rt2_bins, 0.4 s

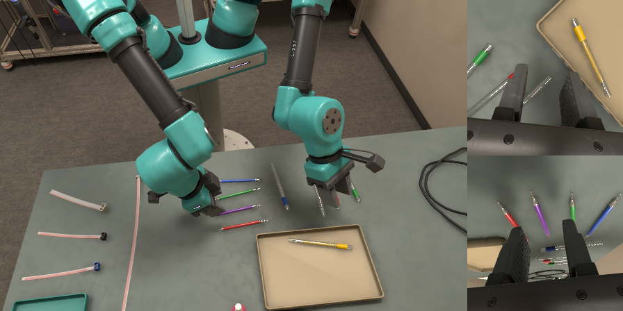R 692 -178 56, 8 42 -90, -98 19 0, 38. L 802 70 85, 49 12 -86, 33 -94 6, 38. Camera 1056 -261 719, -56 21 -80, 40 92 -4

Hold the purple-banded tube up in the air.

0 132 134 125 128 128 128 153 102 132 125 134 132 69 153
